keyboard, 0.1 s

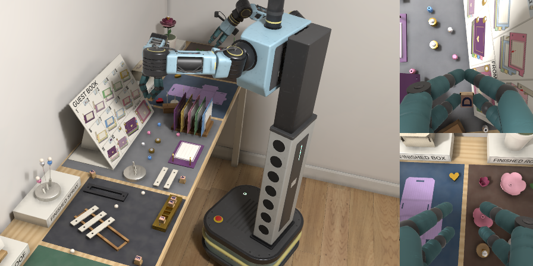R 112 946 2045, -56 82 13, 23 1 97, 33, tips 19 -24 131, 19 24 131, -19 24 131, -19 -24 131. L -170 1002 1621, -16 89 -43, -93 2 38, 0, tips 19 4 131, 19 -9 131, -19 -14 131, -19 16 131. Base. Camera 1147, 3 59 81, 100 -4 0

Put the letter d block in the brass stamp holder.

R> x1 L> a4 f1 s27
